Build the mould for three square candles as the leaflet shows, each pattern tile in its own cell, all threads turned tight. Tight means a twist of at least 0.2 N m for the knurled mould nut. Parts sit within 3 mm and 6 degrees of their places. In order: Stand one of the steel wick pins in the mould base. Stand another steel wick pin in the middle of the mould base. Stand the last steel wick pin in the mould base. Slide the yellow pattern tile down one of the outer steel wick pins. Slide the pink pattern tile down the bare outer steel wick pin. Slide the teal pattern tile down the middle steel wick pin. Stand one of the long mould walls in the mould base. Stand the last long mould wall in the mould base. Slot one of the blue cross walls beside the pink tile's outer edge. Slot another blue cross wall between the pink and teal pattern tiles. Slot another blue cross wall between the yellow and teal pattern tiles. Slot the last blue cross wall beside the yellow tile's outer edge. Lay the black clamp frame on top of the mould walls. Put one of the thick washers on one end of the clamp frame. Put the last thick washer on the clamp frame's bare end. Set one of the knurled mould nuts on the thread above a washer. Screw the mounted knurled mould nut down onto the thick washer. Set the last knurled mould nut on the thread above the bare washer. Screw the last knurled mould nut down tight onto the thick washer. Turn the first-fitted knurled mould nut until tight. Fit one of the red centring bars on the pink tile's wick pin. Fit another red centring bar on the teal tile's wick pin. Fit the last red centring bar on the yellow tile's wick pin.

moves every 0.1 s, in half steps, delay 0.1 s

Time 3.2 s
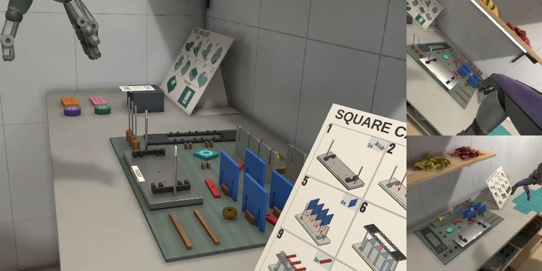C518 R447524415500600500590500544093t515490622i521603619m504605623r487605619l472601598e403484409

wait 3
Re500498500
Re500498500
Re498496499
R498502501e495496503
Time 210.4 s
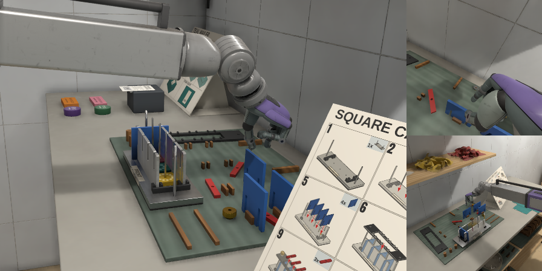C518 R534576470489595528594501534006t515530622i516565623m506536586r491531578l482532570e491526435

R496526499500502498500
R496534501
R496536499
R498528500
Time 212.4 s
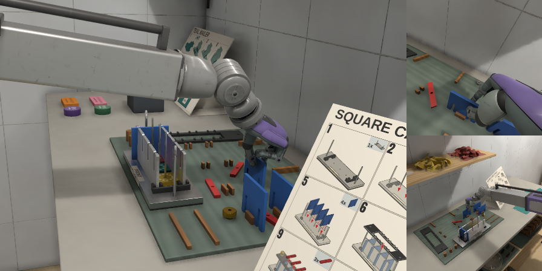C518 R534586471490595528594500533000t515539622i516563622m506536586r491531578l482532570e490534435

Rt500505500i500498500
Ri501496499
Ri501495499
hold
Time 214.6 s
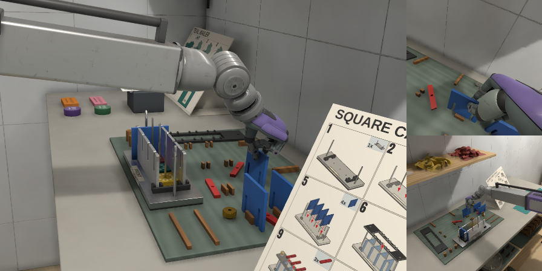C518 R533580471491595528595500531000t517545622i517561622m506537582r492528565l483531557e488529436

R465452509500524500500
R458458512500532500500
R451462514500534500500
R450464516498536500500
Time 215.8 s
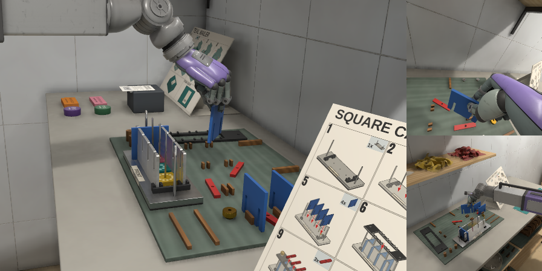C518 R507557480511595528593500463000t517545622i517561622m506537582r492528564l483531556e452509459

R450464516500536500500
R450466516500536500500
R448468516500536502500
R450474516500536502500
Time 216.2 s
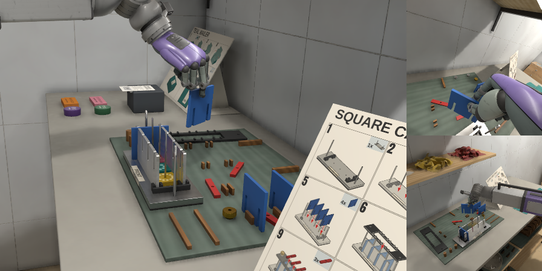C518 R496550483519595524579500438000t517545622i517561622m506537582r492528564l483531556e443504469

R450482516500536502500
R450488516500536502500
R450492516500536502500
R452496517500536502500
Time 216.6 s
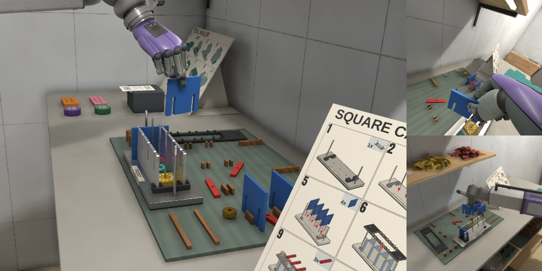C518 R487547486524595519563500422000t517545622i517561622m506537582r492528564l483531556e437501479

R452502517500536502500
R452508517500536502500
R460516512500530502500
R468520510500524502500
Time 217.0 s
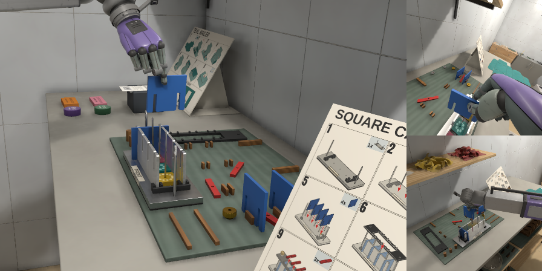C518 R478548490528595512542500409000t517545622i517561622m506537582r492528564l483531556e433503488

R480520505500514502500
R489516501500508502500
hold
R499502498
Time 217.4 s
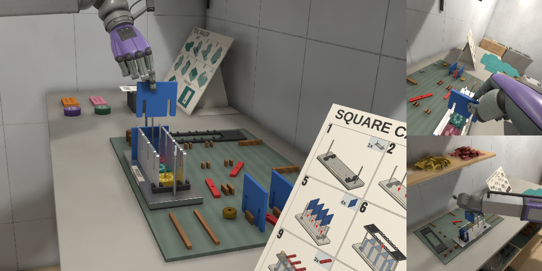C518 R474552491528595509533500406000t517545622i517561622m506537582r492528564l483531556e432506491

hold
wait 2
R498504501499500498500
R497512505495500495500
R496522507493500494500
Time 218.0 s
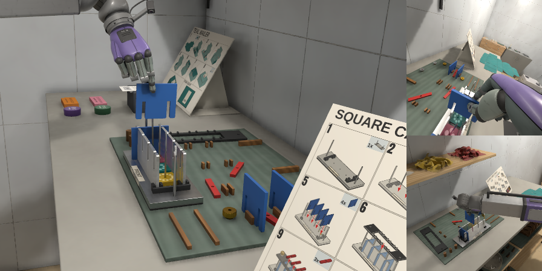C518 R474553491529595509533499406000t517545622i517561622m506537582r492528564l483531556e431507493

R497530505495500495500
R498534501
R498530500
R499522498
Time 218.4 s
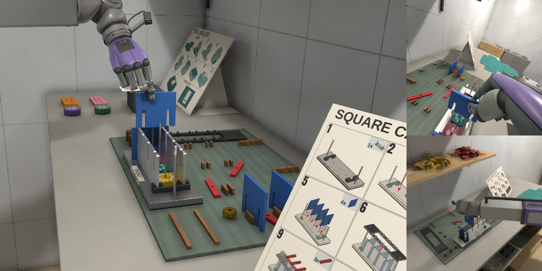C518 R474560493532595506533495406000t517545622i517561622m506537582r492528564l483531556e430514494

R499514498
R499508498
R499506498
hold
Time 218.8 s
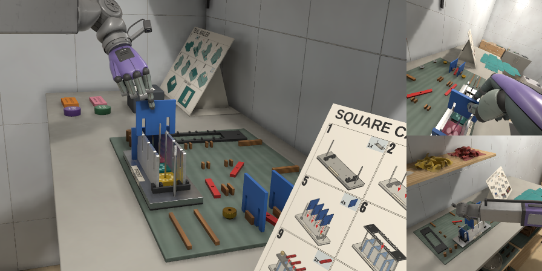C518 R474563493532595506533495406000t517545622i517561622m506537582r492528564l483531556e430516494

hold
hold
R500504498
R500512498
R499524498
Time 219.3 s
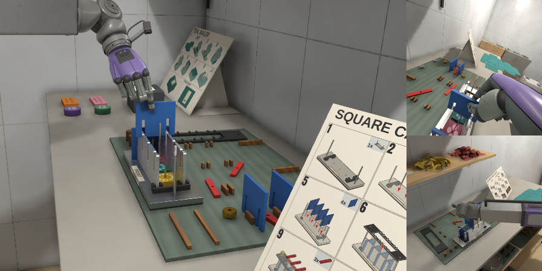C518 R474564493532595506533495406000t517545622i517561622m506537582r492528564l483531556e430518494

R499530496
R499530496
R499524498
R499518498
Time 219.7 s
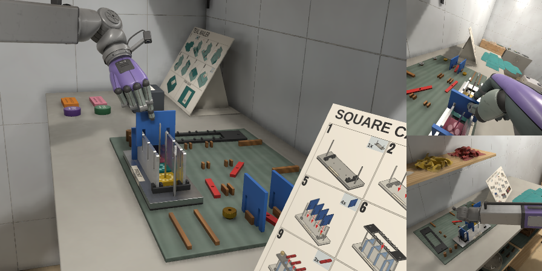C518 R474571492532595506533495406000t517545622i517561622m506537582r492528564l483531556e430523494

R500512498
R500508498
R499504498
R499502498
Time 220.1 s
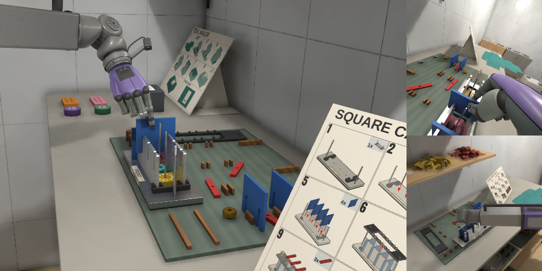C518 R474573492532595506533495406000t517545622i517561622m506537582r492528564l483531556e430525494

hold
hold
hold
R499504498
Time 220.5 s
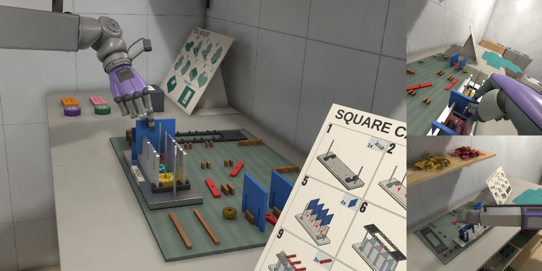C518 R474573492532595506533495406000t517545622i517561622m506537582r492528564l483531556e430525494

R499514498
R500522498
R500526498
R499522498
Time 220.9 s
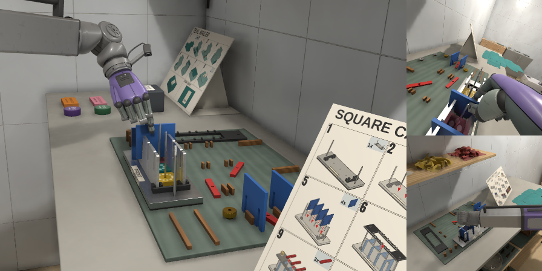C518 R474577492532595506533495406000t517545622i517561622m506537582r492528564l483531556e430529494

R499516498
R499512498
R500510498
R500508498
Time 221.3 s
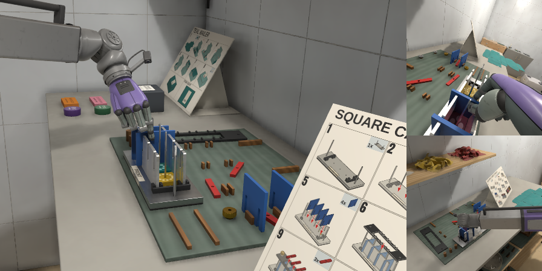C518 R474581492532595506533495406000t517545622i516561622m506537582r492528564l483531556e430532494

R499504498
R499502498
hold
hold
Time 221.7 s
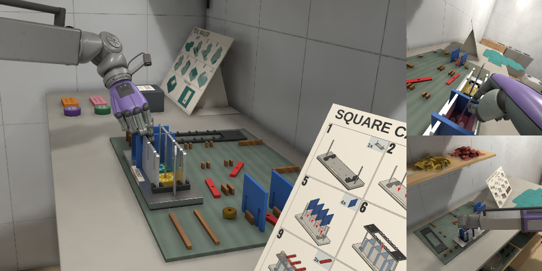C518 R474582492532595506533495406000t517545622i516562622m506537582r492528564l483531556e430533494

Rt501515493i502486496m500499497r500501499
Rt500505498i500495499m500500499r500500499
Rt500499500i500501500m500500501r500499500
Rm500499500r500499500
Rt500499500i500501500m500499500
hold
Rt500498500i500503500m500500499
Ri500503500
Rt499498500r500501501
Rt499494500i500502500m500500501r500501505l500499505
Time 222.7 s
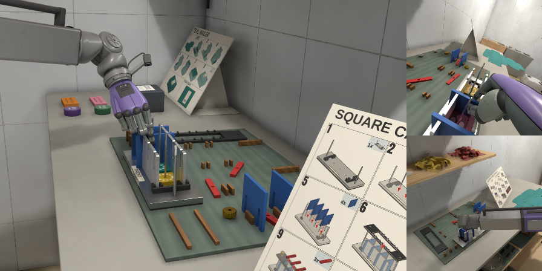C518 R474582492532595506533495406000t517542622i516565623m506537582r492527565l483531556e430533494

R499496498t498491500i499502500m500500503r500501506l499500509
R499490498m500500504r499502509l499501510
R500478498i499500500r499502505l500501507
R500458498i500499500r499502505l500500504
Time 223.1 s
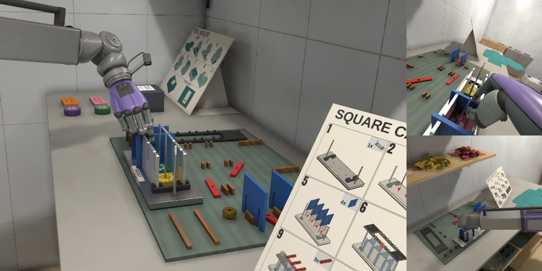C518 R474580492532595506533495406004t515533622i515567623m506537586r492530574l482532566e430531494

R499440498t500499500i500498500l500501504
R499440498t500499500i500498500r500501503l500501502
R499452498i500498500l500501502
R500472498i500498500l500500502
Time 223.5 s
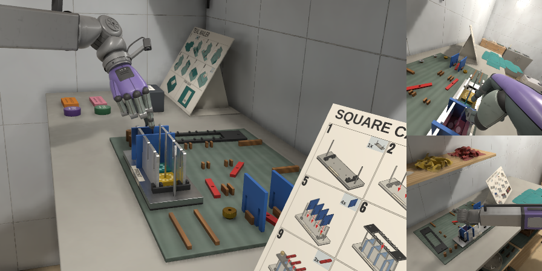C518 R474570492532595506533495406004t515532622i515565623m506537586r491531577l482532569e430522494

R500488498
hold
hold
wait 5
R501492494500498500500t500498500i500502500
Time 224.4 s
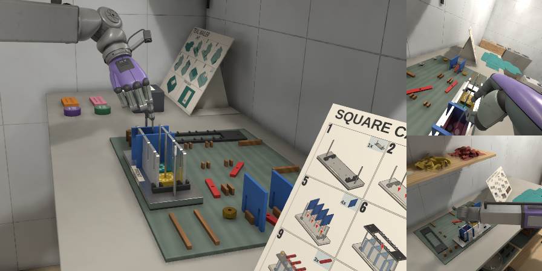C518 R474568492532595506533495406003t515532622i516564622m506537586r492531578l482532570e430521494

R504486491500496500500
R513482483500488500500i500501500
R523480475500482500500
R534486463500474500500
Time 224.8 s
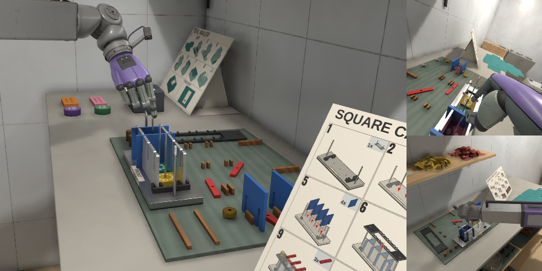C518 R476565490531595508540495408006t515530622i516565622m506537586r492531578l482532570e431518490

R540492457500468500500
R544498451500464500500
R544500451500464500500
R546502450501464502500
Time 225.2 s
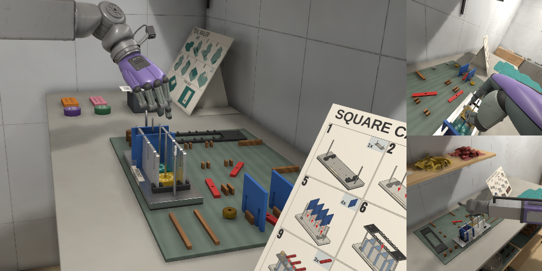C518 R485565481528595515560495420006t515530622i516565622m506537586r492531578l482532570e434518476

R545504452501464502500
R546504450500464500500
R546506450500464500500
R546506450500464500500
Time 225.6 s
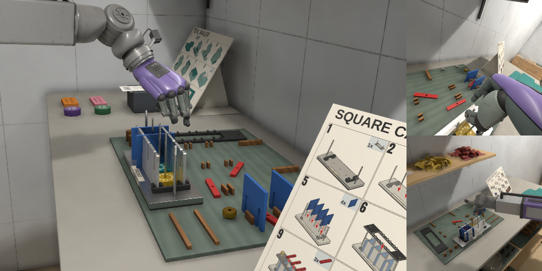C518 R494566472522595521578496438006t515530622i516565622m506537586r492531578l482532570e440518460

R546506450502462500500
R545506452502464500500
R546506450502464500500
R546508450500464500500
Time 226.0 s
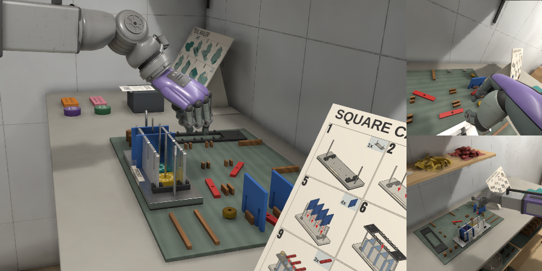C518 R504568462513596526593497463006t515530622i516565622m506537586r492531578l482532570e448519445

R545508452500464500500
R545508452500464500500
R547506452502464500500
R547506452501464502500
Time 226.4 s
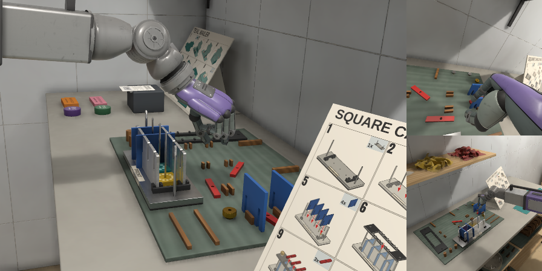C518 R514570453506596529599498488006t515530622i516565622m506537586r492531578l482532570e458521430

R545508452501464502500
R545508452500464500500
R545508452500464500500
R545506454500464500500
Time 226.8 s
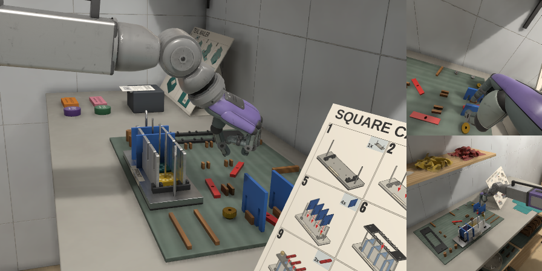C518 R522571445498596529600499510006t515530622i516565622m506537586r492531578l482532570e471522417

R544508456500466502500
R537510460500470500500
R529514468502476500500
R517512482502486500500
